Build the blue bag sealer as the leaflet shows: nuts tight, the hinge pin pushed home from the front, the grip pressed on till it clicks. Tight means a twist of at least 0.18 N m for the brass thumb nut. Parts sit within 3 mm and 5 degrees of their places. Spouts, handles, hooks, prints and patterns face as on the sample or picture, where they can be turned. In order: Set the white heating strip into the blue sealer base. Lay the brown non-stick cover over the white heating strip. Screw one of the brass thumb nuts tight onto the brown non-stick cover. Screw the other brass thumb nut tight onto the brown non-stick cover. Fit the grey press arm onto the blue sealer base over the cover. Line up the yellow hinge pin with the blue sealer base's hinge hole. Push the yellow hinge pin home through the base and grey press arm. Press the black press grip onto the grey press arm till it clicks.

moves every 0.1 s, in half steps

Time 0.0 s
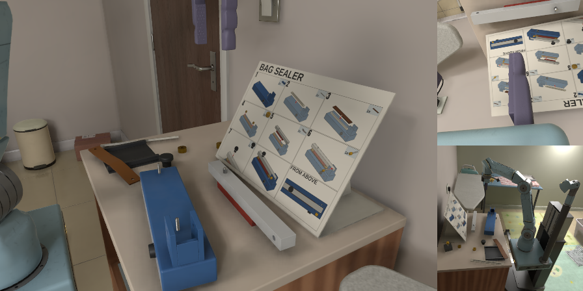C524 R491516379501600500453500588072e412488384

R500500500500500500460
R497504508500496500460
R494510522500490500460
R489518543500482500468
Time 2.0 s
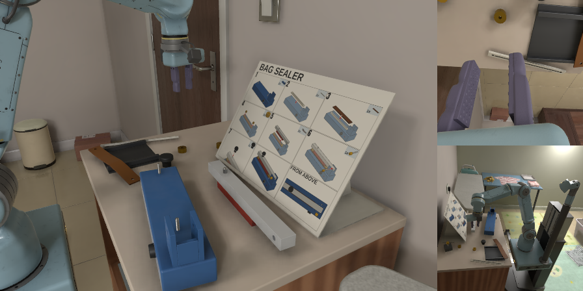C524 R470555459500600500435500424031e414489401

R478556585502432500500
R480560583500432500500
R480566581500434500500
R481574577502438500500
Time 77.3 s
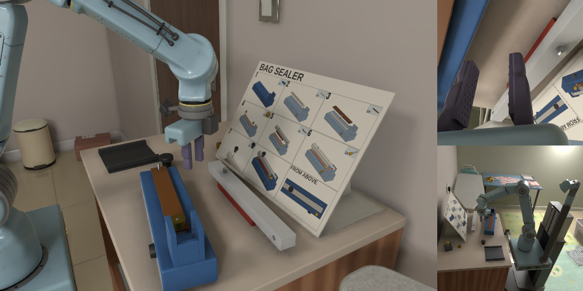C524 R485579410500600500549500587032e415489396

R512510611500496500500
R512510611500496500500
R514510609500494500500
R514512609500494500500
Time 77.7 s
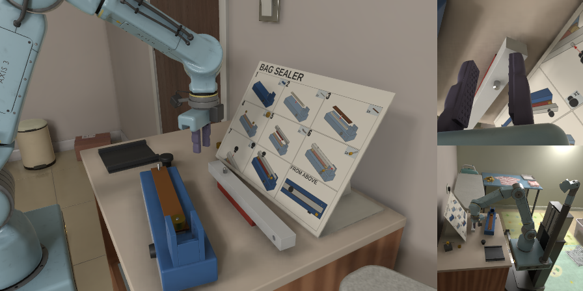C524 R488581434500600500546500589032e421493406

R512512611
R512512609502496498500
R512514609502494498500
R513516607500496500500
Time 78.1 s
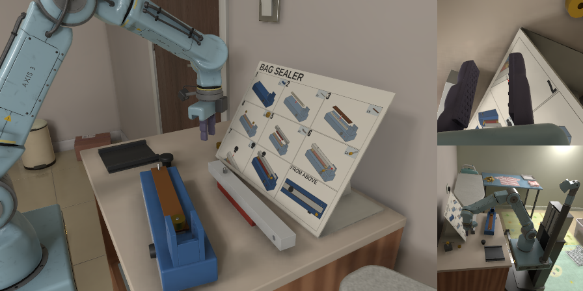C524 R491584458500600500543500590032e428500419

R513520603500496500500
R511522593
R507522567
R505522540500498500500
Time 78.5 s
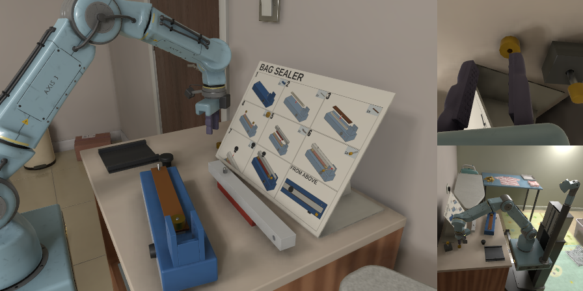C524 R493588478500600500541500591032e433510431

R503512516
hold
hold
hold
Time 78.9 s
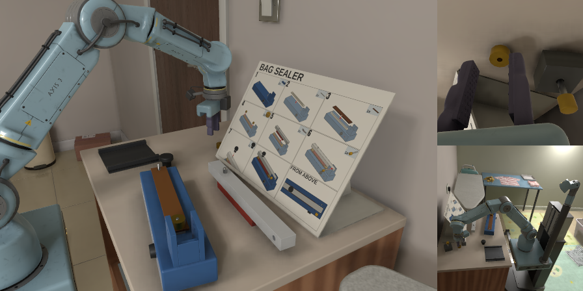C524 R494590480500600500541500591032e434511432

R508510495500502500500
R517522489502504500500
R523534486502506500500
R521538485500506500500
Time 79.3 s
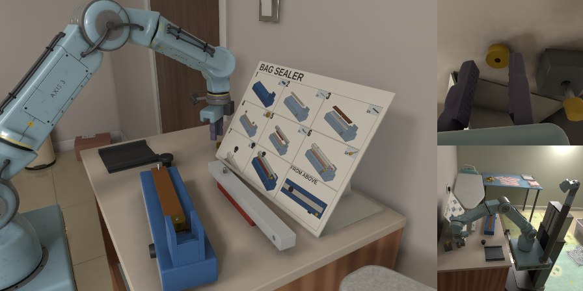C524 R497594478500600501543500590032e437513432

R513532487500504498500
R503524492
R498510496
R500504500
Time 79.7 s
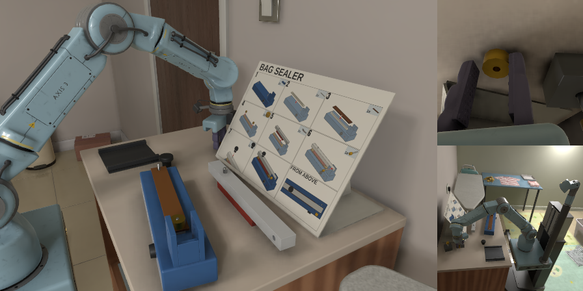C524 R498599477501600501545499589032e438514432

hold
hold
R500500500500500500469
hold
hold
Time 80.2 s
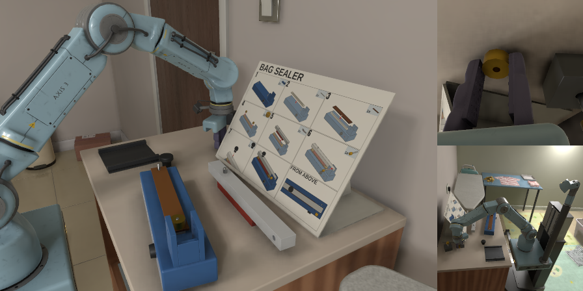C524 R498600477501600501545499589025e438514432

hold
hold
hold
R500490500
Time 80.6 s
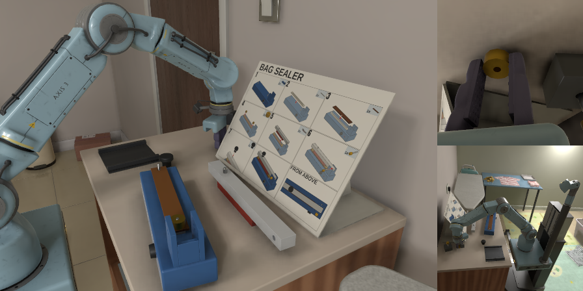C524 R498600477501600501545499589024e438514432

R500472500500498500500
R500446500500490500500
R500418500500480502500
R498398498500470500500
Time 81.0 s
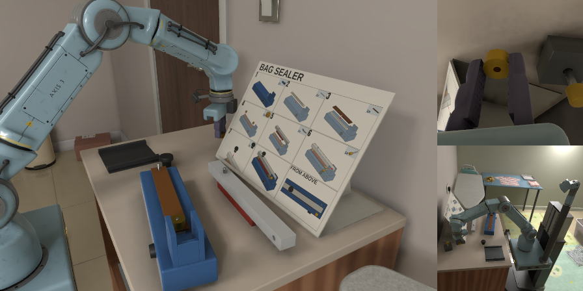C524 R498588477500600501538499593024e436511430

R496388496500464500500
R496384494500460500500
R497386492500456500500
R491384489500452500500
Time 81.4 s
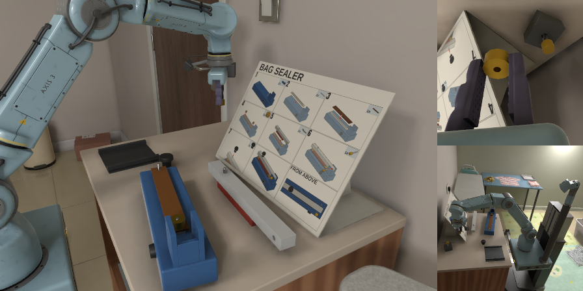C524 R497563475501600501508499600024e433506425

R489386485500450500500
R485386479500448500500
R482390473500446500500
R473394462500444500500
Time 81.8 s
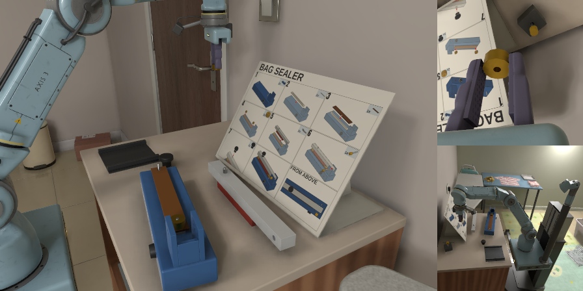C524 R494538471501600501470500595024e430503421

R461408449500444502500
R450432434500444502500
R440462418500442500500
R434486409500442500500
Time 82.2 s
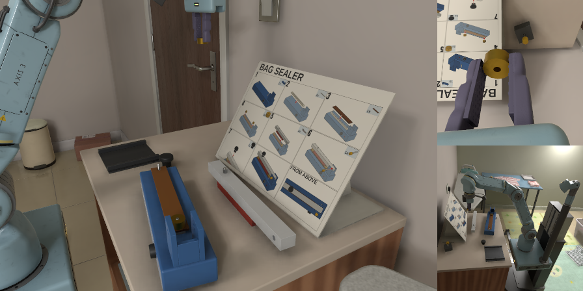C524 R483523456500600501433500574024e420493409

R434496405500442500500
R439500401500442500500
R443500398498442500500
R451502400498446500500
